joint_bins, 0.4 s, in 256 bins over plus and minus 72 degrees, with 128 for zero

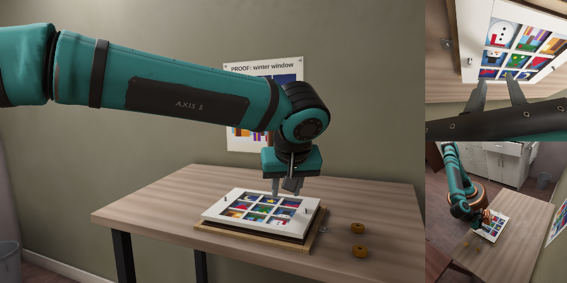R joints 48 25 79 34 66 -81, 736 -587 77, 52 19 -83, -35 94 0, 35. Camera 93 -699 326, 90 39 -20, 39 -92 -6

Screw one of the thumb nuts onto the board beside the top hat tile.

128 138 110 115 149 112 82
